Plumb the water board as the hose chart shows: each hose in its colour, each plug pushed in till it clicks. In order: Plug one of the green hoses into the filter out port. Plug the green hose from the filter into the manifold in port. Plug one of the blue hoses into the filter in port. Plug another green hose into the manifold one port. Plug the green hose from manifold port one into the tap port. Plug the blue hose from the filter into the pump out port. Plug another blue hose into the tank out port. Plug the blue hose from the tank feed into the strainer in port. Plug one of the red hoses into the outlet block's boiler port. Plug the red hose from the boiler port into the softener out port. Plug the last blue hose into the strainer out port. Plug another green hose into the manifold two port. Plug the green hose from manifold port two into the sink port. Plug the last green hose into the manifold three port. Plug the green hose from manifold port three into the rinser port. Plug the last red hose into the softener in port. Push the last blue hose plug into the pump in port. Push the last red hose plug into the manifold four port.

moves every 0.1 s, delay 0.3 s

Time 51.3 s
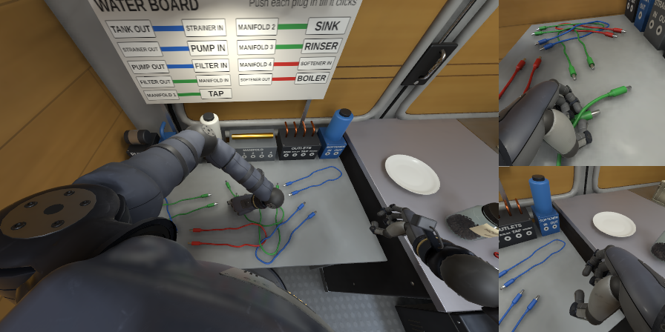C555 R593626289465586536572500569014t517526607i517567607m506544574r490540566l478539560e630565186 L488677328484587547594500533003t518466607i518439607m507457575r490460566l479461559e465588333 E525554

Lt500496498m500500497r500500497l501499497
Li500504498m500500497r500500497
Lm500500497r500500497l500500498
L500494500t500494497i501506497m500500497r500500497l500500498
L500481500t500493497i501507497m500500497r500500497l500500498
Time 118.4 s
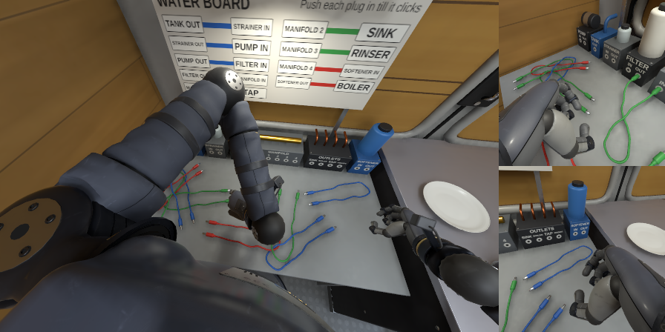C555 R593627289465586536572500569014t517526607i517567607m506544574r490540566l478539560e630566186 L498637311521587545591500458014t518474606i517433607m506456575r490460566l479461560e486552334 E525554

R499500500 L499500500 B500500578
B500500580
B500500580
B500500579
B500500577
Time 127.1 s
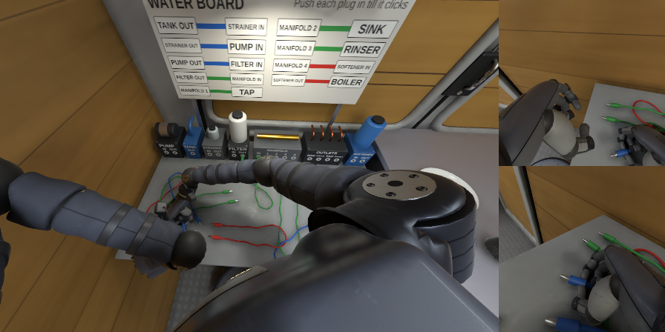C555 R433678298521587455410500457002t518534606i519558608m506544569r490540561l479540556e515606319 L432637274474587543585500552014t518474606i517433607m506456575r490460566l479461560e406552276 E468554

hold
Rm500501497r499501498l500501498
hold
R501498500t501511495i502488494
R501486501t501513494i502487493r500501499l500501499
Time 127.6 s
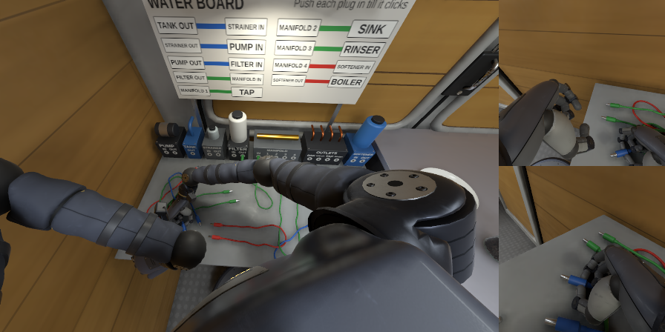C555 R433678298521587455409500457002t518534606i518558608m506544565r491540558l479541553e515606319 L432637274474587543585500552014t518474606i517433607m506456575r490460566l479461560e406552276 E468554

R500471502500501500500t501513493
R498459504500504500500i501487492r500502499e514483521
R496451508500508500500i495489493e515479524
R492448513499513500500e517478523
R489446518499518500500
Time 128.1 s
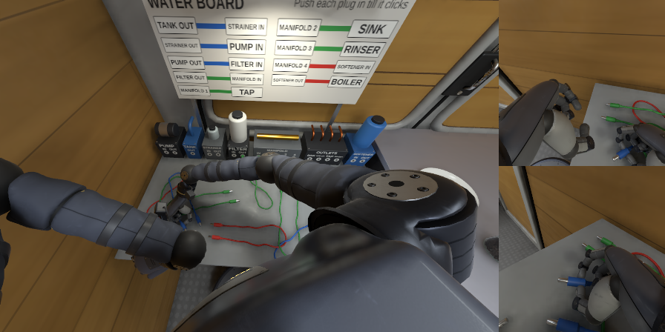C555 R433669299520587455409500459001t515534607i527555608m506545563r490542556l478542551e519602325 L432637274474587543585500552014t518474606i517433607m506456575r490460566l479461560e406552276 E468554

R487445522500521500500t502513493i503486491
R487444524500523500500
R486444525499525500500
R486444525499525500500e508466516
R485445524499525500500t500513493e503464514
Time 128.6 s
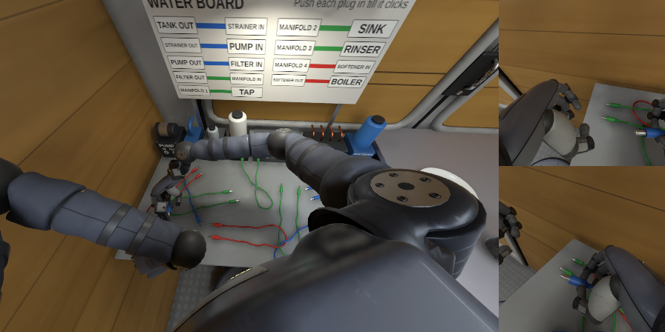C555 R428643307508587451401500485002t517534606i518557608m506545563r490543556l478542551e526591335 L432637274474587543585500552014t518474606i517433607m506456575r490460566l479461560e406552276 E468554

R486445523500525500500e501465511
R488444522500525500500e500466509
R491442521500525500500e499466507
R499441518499526500500e503466506
R507440514499527500500t500512494e506465505
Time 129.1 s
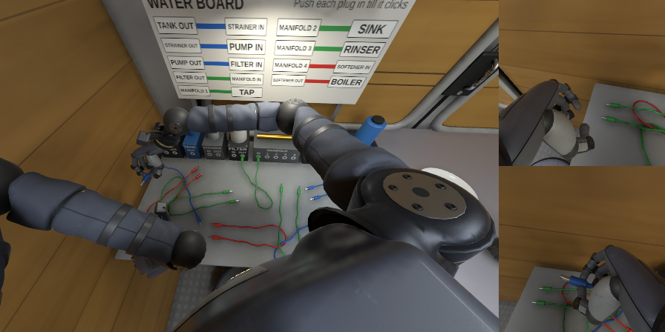C555 R419612320484587453405500532002t516534606i519557608m506545563r490543556l478542551e530573343 L432637274474587543585500552014t518474606i517433607m506456575r490460566l479461560e406552276 E468554

R516440510500527500500e507463504
R521441506500526499500
R523441505500526499500
R522441505500526499500
R522442504500526499500e498458494
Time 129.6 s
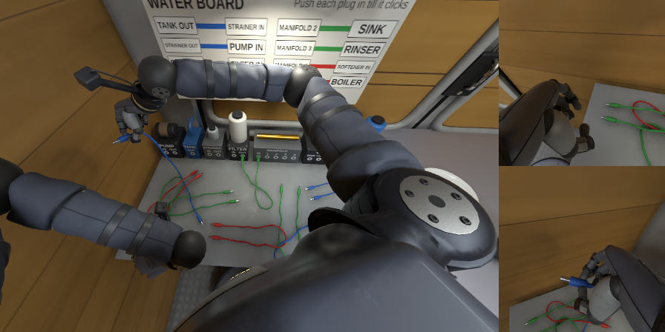C555 R420579330463586466432499573002t514534606i519557608m506545563r490543556l478542551e533554346 L432637274474587543585500552014t518474606i517433607m506456575r490460566l479461560e406552276 E468554

R522442504499526499500e496457491
R522443504499525499500e494458488
R520447504500523499500t501511494i503486490e493461486
R516458503500519499500e494467486
R511471501499513499500e497473488
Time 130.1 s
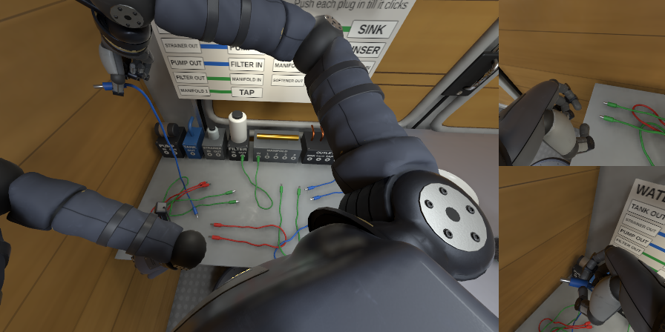C555 R432547334451586488476500597002t513534606i519557608m506545563r490543556l478542551e533532344 L432637274474587543585500552014t518474606i517433607m506456575r490460566l479461560e406552276 E468554

R505486501499506499500e499483492
R502496501500502499500
hold
hold
hold
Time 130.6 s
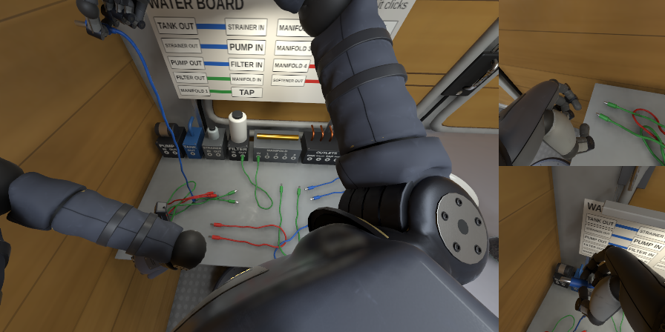C555 R439527336450586503506500600002t513534606i518557608m506545563r490543556l478542551e531516338 L432637274474587543585500552014t518474606i517433607m506456575r490460566l479461560e406552276 E468554

hold
hold
hold
hold
hold
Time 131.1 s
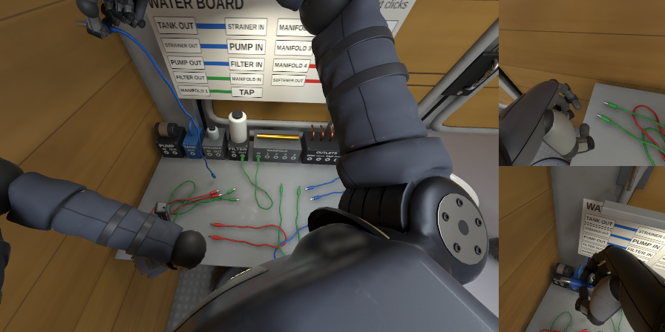C555 R440527336450587503506500600002t513534606i518557608m506545563r490543556l478542551e531516337 L432637274474587543585500552014t518474606i517433607m506456575r490460566l479461560e406552276 E468554

hold
hold
hold
hold
hold
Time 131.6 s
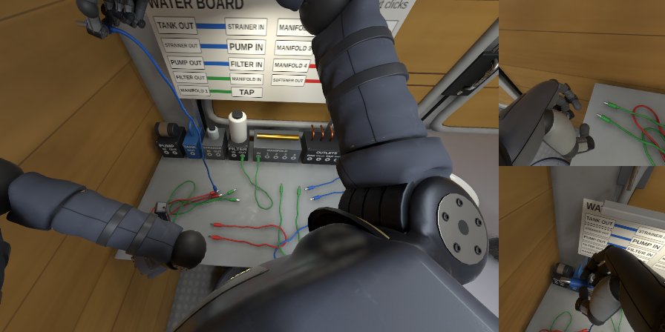C555 R440527336450587503506500600002t513534606i518557608m506545563r490543556l478542551e531516337 L432637274474587543585500552014t518474606i517433607m506456575r490460566l479461560e406552276 E468554

hold
hold
hold
hold
hold
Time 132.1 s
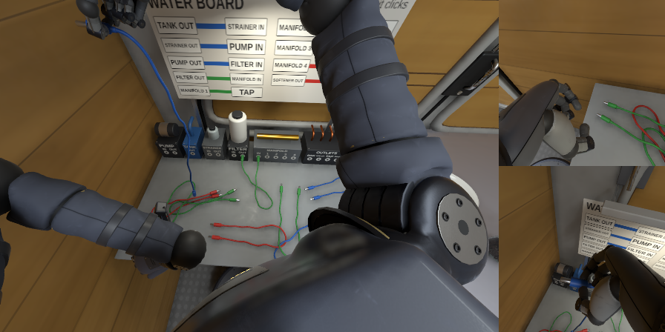C555 R440527336450587503506500600002t513534606i518557608m506545563r490543556l478542551e531516337 L432637274474587543585500552014t518474606i517433607m506456575r490460566l479461560e406552276 E468554

hold
hold
hold
hold
hold
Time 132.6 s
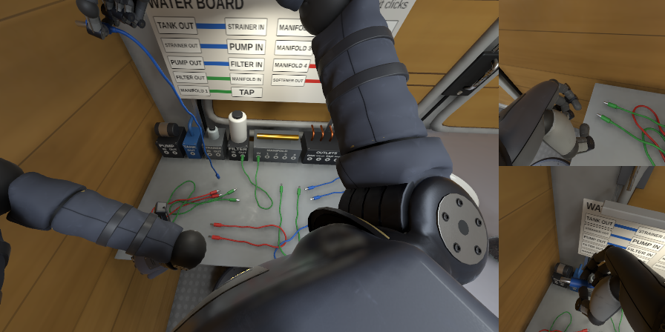C555 R440527336450587503506500600002t513534606i518557608m506545563r490543556l478542551e531516337 L432637274474587543585500552014t518474606i517433607m506456575r490460566l479461560e406552276 E468554

hold
hold
hold
hold
hold
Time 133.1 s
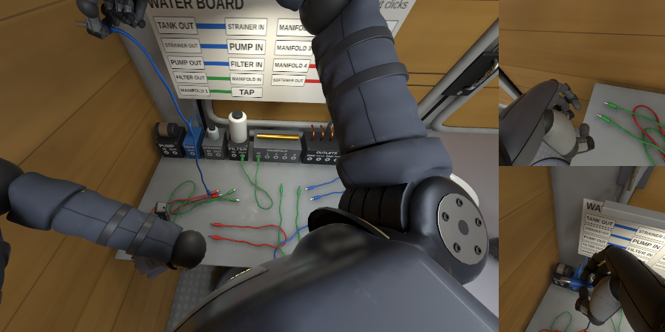C555 R440527336450587503506500600002t513534606i518557608m506545563r490543556l478542551e531516337 L432637274474587543585500552014t518474606i517433607m506456575r490460566l479461560e406552276 E468554

hold
hold
hold
hold
hold
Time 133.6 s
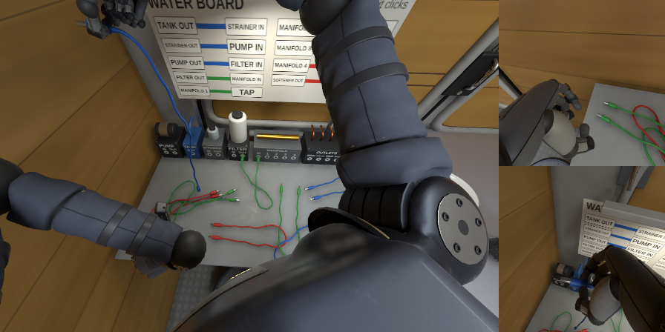C555 R440527336450587503506500600002t513534606i518557608m506545563r490543556l478542551e531516337 L432637274474587543585500552014t518474606i517433607m506456575r490460566l479461560e406552276 E468554

hold
hold
hold
hold
hold
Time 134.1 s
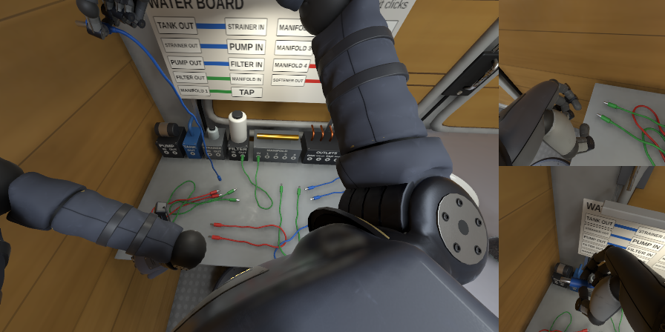C555 R440527336450587503506500600002t513534606i518557608m506545563r490543556l478542551e531516337 L432637274474587543585500552014t518474606i517433607m506456575r490460566l479461560e406552276 E468554

hold
hold
hold
hold
hold
